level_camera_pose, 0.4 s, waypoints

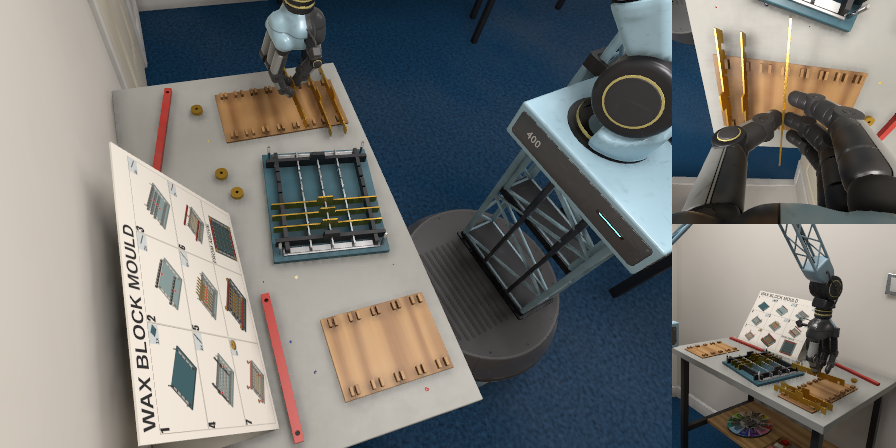R -19 705 786, -5 100 -1, -93 -5 -37, 0, tips 0 -13 177, 30 14 178, 0 8 177, -30 14 178. Camera 1610, 10 86 51, 99 -11 0
R495676447495600499407495463000t500500500i500500500m500500500r500500500

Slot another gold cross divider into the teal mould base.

R501675429497600497430495429000t500508497i500499500m500488494r500499500
